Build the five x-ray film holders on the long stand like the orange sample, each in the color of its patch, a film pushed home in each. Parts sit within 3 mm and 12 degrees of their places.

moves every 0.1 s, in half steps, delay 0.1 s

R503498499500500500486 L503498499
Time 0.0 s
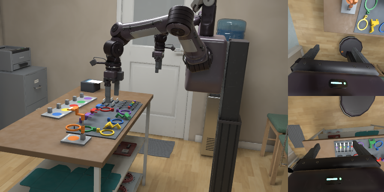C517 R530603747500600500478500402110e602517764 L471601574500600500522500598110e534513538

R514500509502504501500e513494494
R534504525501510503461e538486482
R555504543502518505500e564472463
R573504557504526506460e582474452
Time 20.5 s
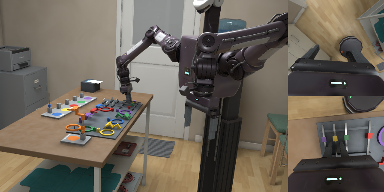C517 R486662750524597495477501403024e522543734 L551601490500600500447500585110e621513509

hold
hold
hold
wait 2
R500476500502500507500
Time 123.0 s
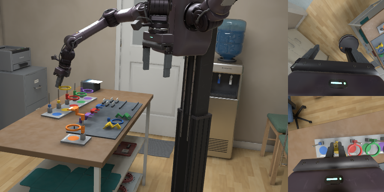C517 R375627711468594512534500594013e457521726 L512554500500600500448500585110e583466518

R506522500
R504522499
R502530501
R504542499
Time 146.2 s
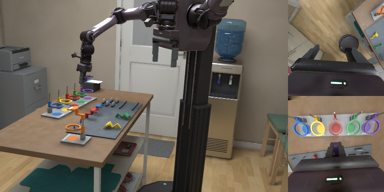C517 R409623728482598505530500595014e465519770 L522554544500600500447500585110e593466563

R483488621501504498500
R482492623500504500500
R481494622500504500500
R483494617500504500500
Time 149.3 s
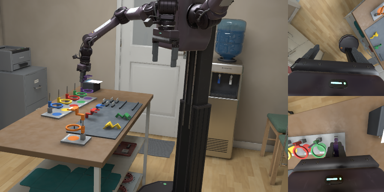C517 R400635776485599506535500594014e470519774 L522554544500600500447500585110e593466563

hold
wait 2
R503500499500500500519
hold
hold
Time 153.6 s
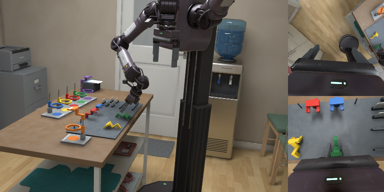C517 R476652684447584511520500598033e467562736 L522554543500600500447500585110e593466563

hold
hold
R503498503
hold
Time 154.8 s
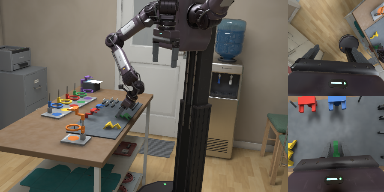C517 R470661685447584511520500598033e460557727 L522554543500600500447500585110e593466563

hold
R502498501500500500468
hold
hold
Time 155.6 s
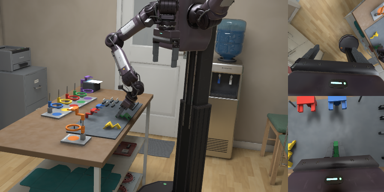C517 R470661685447584511520500598014e460556727 L522554543500600500447500585110e593466563

hold
R501474503
R499446504
R483430519499502497500
R464426536496502492500
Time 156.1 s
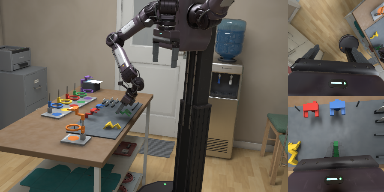C517 R469654686448585511520500598014e461556732 L522555543500600500447500585110e593466563

R440432555496502488500
R425440569497504484500
R422444572494506481500
R422446572494504481500
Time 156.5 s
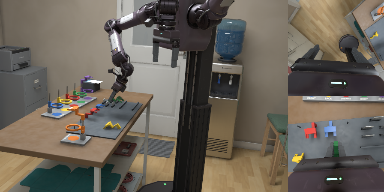C517 R455639698457590510523500597014e456537749 L522554543500600500447500585110e593466563

R421448574494504481500
R420452576494504481500
R420458578494504481500
R418462577494506481500
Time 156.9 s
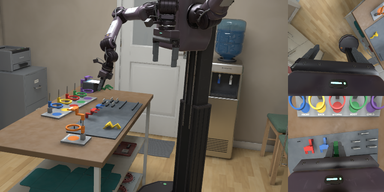C517 R437628714471596506526502597014e465519771 L522554544500600500447500585110e593466563

R416470577495506479500
R414476578495504479500
R414482578495504479500
R416488577495506479500
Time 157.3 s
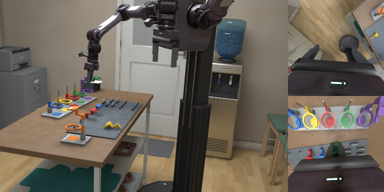C517 R418622732487599502530502595014e471514776 L522554544500600500447500585110e593466563

R422490572496506482500
R424494571496504482500e449510446
R433500564497504484500
R441504554498504489500
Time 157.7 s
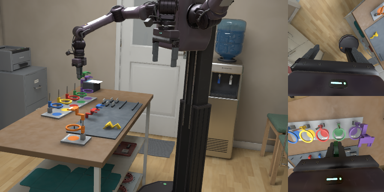C517 R400621748502600498533501594014e463516769 L522554544500600500447500585110e593466563

R464518536498502493500
R483532517
R497528508502502501500
hold
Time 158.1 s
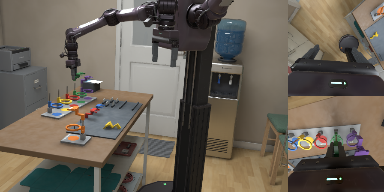C517 R392626754508600497534500594014e454521756 L522554544500600500447500585110e593466563

R504500501500500500500
R504498501
hold
hold
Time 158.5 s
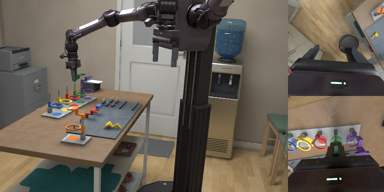C517 R392627754508600497534500594014e453522754 L522554544500600500447500585110e593466563

hold
hold
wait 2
R508506496499500497500
R508516494
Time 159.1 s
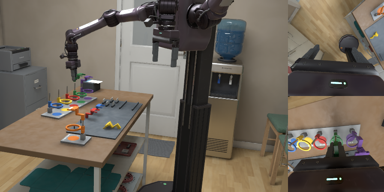C517 R392627755508600497535500594014e454522754 L522554544500600500447500585110e593466563

R506520494
R504520499500500500500
R504522501
R502524501
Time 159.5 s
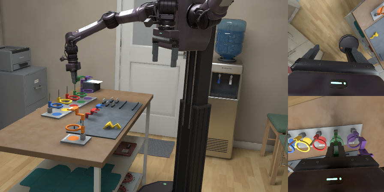C517 R393631754509600496535500594014e452525751 L522554544500600500447500585110e593466563

R503514499
R503502499
hold
R504500499
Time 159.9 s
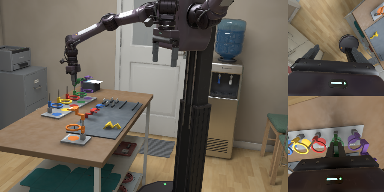C517 R392635754509600496535500594014e452528748 L522554544500600500447500585110e593466563

R504500499500500500519
hold
hold
hold
hold
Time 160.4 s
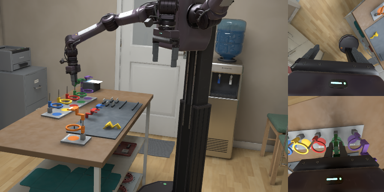C517 R393635754509599496535500594027e452529747 L522554544500600500447500585110e593466563

hold
hold
hold
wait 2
R507496498
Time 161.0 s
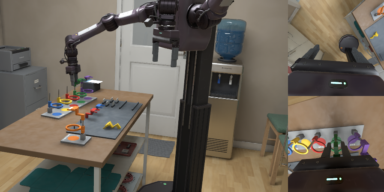C517 R393635754509599496535500594033e452529748 L522554544500600500447500585110e593466563

hold
hold
R505496498
hold
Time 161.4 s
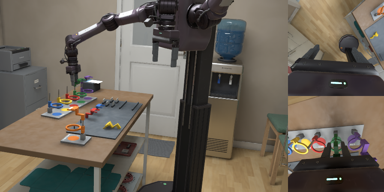C517 R393635754509600496535500594033e452528748 L522554544500600500447500585110e593466563

R504496499
R504474501
R504444499
R513432481501500503500
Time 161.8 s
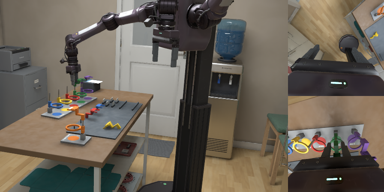C517 R393633754509599496535500594033e452526750 L522554544500600500447500585110e593466563

R525434458501498504500
R537458430502496507500e525466545
R547488406503496510500e517484529
R550506393503496510500e509494512
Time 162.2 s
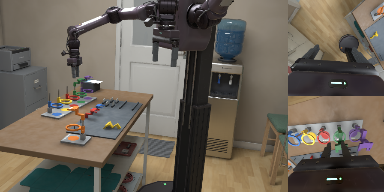C517 R397620745506600497533501594033e458517762 L522554544500600500447500585110e593466563

R550510393503494510500
R550514394502494511500
R550518399502496511500
R549524401502496511500
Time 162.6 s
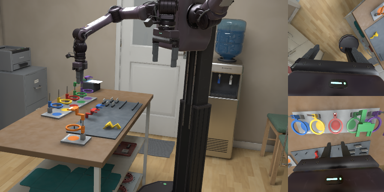C517 R408623721497600500530500596033e459517764 L522554543500600500447500585110e593466563

R549528401503496510500
R549534401503496510500
R549538403503494510500
R546540406503494510500e469528426
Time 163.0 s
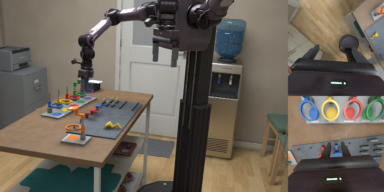C517 R419629699489599503527500596033e454522755 L522554544500600500447500585110e593466563

R544542410502496511500
R535548425501498509500
R527556448501498504500
R512552472501498504500
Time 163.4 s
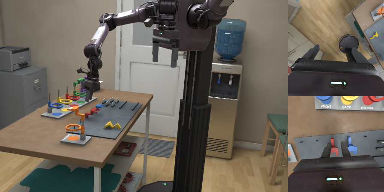C517 R428640679482598505524500597033e449530739 L522554543500600500447500585110e593466563

R502546494
R499528504
hold
hold
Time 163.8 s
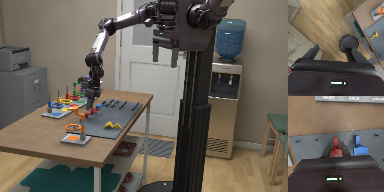C517 R429649676480598505523500597033e449535732 L522554543500600500447500585110e593466563

hold
hold
hold
hold
R499500504
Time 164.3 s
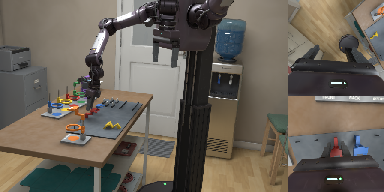C517 R429649676480598505523500597033e449535732 L522554543500600500447500585110e593466563

hold
hold
hold
R494518504498500499500
R486536504
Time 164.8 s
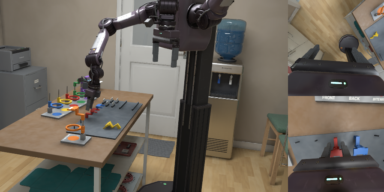C517 R428650676480598505523500597033e449535732 L522554543500600500447500585110e593466563

R488538504
R492532504
R495528502
R497522503
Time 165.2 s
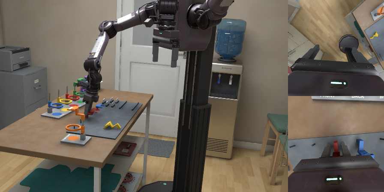C517 R426658676481598504523500597033e450539730 L522554543500600500447500585110e593466563

R499512502
hold
hold
R501498503500500500468
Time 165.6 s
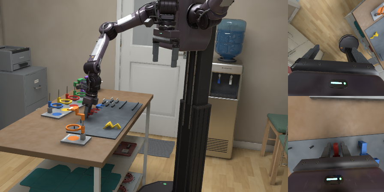C517 R425661677481598504523500597033e450541728 L522554543500600500447500585110e593466563

hold
hold
hold
hold
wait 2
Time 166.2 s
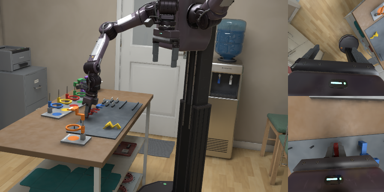C517 R425661677481598504523501597014e450541728 L522554543500600500447500585110e593466563

hold
R501474503
R499448502
R494432511
R485428524500502500500e491456533
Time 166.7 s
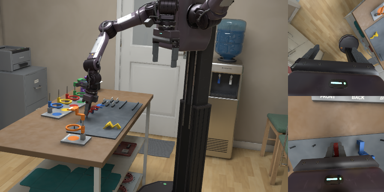C517 R425655677481598504523501597014e450538731 L522554543500600500447500585110e593466563

R469428546
R453430568501504498500
R448430577499506497500
R445432578498506499500
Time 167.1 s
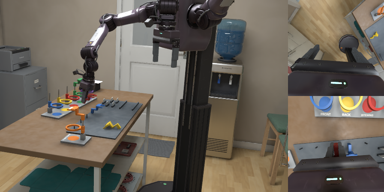C517 R418640686481598504525501597014e449528742 L522554543500600500447500585110e593466563

R444438582500504500500
R441446585501504498500
R438456586501506498500
R437466588501506498500
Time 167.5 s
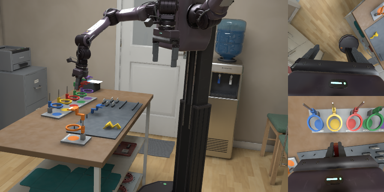C517 R405626704482598504528501596014e454520755 L522554544500600500447500585110e593466563

R434478591500506500500
R435488590500506500500e498492499
R445498578500506500500
R457508561
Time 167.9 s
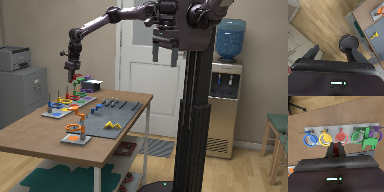C517 R390621724484599505533501594014e456517759 L522554544500600500447500585110e593466563

R477526534
R493532513
R502522501
hold
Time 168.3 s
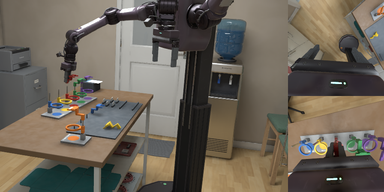C517 R384626733484599505534501594014e454520756 L522554544500600500447500585110e593466563

hold
R504496501
hold
hold
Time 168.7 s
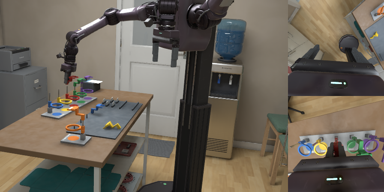C517 R384627733484598505534501594014e454520756 L522554544500600500447500585110e593466563

hold
R505498498
hold
hold
hold
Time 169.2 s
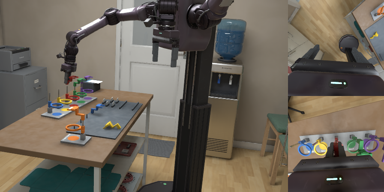C517 R384627733484598505534501594014e454520756 L522554544500600500447500585110e593466563

hold
hold
R502496501
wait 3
R503508499501502498500
R503520499
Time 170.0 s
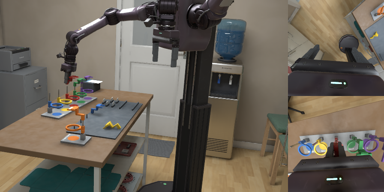C517 R384627733484599505534501594014e454520756 L522554544500600500447500585110e593466563

R505522498
R504520499
R502524501
R502526501
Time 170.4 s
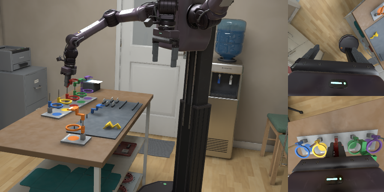C517 R384632733485599506535500594014e453522753 L522554544500600500447500585110e593466563

R502516501
hold
hold
hold
R502500501500500500519
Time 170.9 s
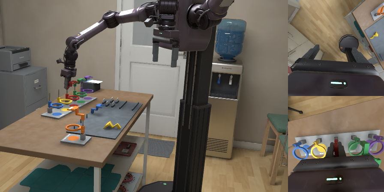C517 R384635733484599506535500594014e453524752 L522554544500600500447500585110e593466563

hold
hold
R504500499
hold
hold
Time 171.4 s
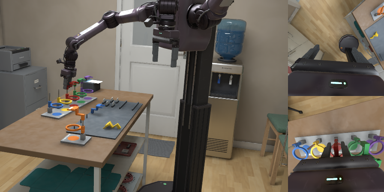C517 R384636733485599506535500594033e452525751 L522554544500600500447500585110e593466563

hold
hold
R502468501
R502438501
R502414501
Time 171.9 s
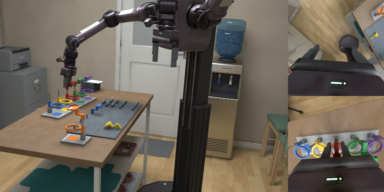C517 R384633733485599506535500594033e453523753 L522554544500600500447500585110e593466563

R504398501
R502390501
R503388499e504462514
R503388499501500498500
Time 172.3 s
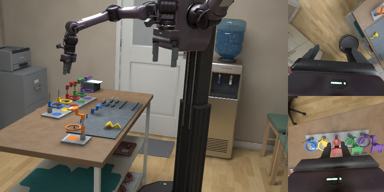C517 R384609733484599506535500594033e456515760 L522554544500600500447500585110e593466563

R503390499
R504400499
R504416501
R502444501
